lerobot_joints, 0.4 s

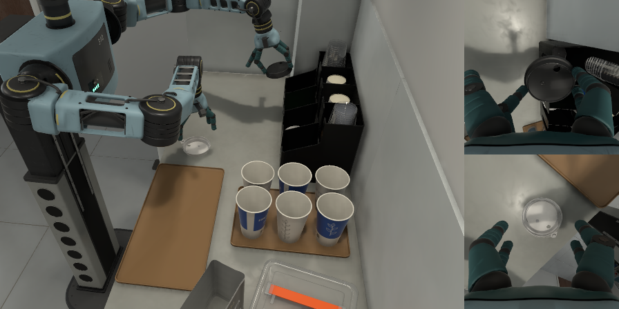R joints 81 -3 -97 92 -100 84 61, 339 111 86, 0 0 -100, -83 -56 0, 100, tips 19 -58 131, 19 58 131, -19 58 131, -19 -58 131. L joints 78 64 -73 89 -102 80 23, 571 376 185, 29 0 -96, 96 -1 29, 112, tips 17 54 133, 19 -92 115, -19 -30 132, -19 61 131. Torso joints 805. Base. Camera 591 -845 855, -10 74 -67, 99 13 0
{"right_j1.pos": 80.5, "right_j2.pos": -2.8, "right_j3.pos": -97.0, "right_j4.pos": 91.9, "right_j5.pos": -99.9, "right_j6.pos": 83.5, "right_j7.pos": 61.4, "right_grip.pos": 90, "right_thumb_x.pos": 18.5, "right_thumb_y.pos": -58.4, "right_thumb_z.pos": 131.0, "right_index_x.pos": 18.6, "right_index_y.pos": 58.0, "right_index_z.pos": 131.3, "right_middle_x.pos": -18.6, "right_middle_y.pos": 58.0, "right_middle_z.pos": 131.0, "right_ring_x.pos": -18.6, "right_ring_y.pos": -58.3, "right_ring_z.pos": 131.0, "left_j1.pos": 77.8, "left_j2.pos": 63.8, "left_j3.pos": -73.3, "left_j4.pos": 88.6, "left_j5.pos": -102.4, "left_j6.pos": 79.8, "left_j7.pos": 23.2, "left_grip.pos": 100, "left_thumb_x.pos": 16.7, "left_thumb_y.pos": 53.9, "left_thumb_z.pos": 132.6, "left_index_x.pos": 18.6, "left_index_y.pos": -92.4, "left_index_z.pos": 114.9, "left_middle_x.pos": -18.6, "left_middle_y.pos": -30.4, "left_middle_z.pos": 132.0, "left_ring_x.pos": -18.6, "left_ring_y.pos": 60.8, "left_ring_z.pos": 131.1, "t1.pos": 804.9, "forward.pos": 0.0, "left.pos": 0.0, "turn_left.pos": 0.0}

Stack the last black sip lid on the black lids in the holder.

{"right_j1.pos": 75.7, "right_j2.pos": -3.2, "right_j3.pos": -102.1, "right_j4.pos": 88.1, "right_j5.pos": -104.2, "right_j6.pos": 78.6, "right_j7.pos": 61.5, "right_grip.pos": 81, "right_thumb_x.pos": 18.5, "right_thumb_y.pos": -52.8, "right_thumb_z.pos": 132.2, "right_index_x.pos": 18.6, "right_index_y.pos": 51.5, "right_index_z.pos": 132.5, "right_middle_x.pos": -18.6, "right_middle_y.pos": 50.3, "right_middle_z.pos": 132.2, "right_ring_x.pos": -18.6, "right_ring_y.pos": -50.6, "right_ring_z.pos": 132.2, "left_j1.pos": 80.2, "left_j2.pos": 50.7, "left_j3.pos": -75.8, "left_j4.pos": 67.3, "left_j5.pos": -102.8, "left_j6.pos": 77.0, "left_j7.pos": 15.1, "left_grip.pos": 100, "left_thumb_x.pos": 15.9, "left_thumb_y.pos": 49.8, "left_thumb_z.pos": 133.3, "left_index_x.pos": 18.6, "left_index_y.pos": -92.4, "left_index_z.pos": 114.9, "left_middle_x.pos": -18.6, "left_middle_y.pos": -19.3, "left_middle_z.pos": 130.3, "left_ring_x.pos": -18.6, "left_ring_y.pos": 55.9, "left_ring_z.pos": 132.5, "t1.pos": 805.3, "forward.pos": 0.0, "left.pos": 0.1, "turn_left.pos": 0.0}
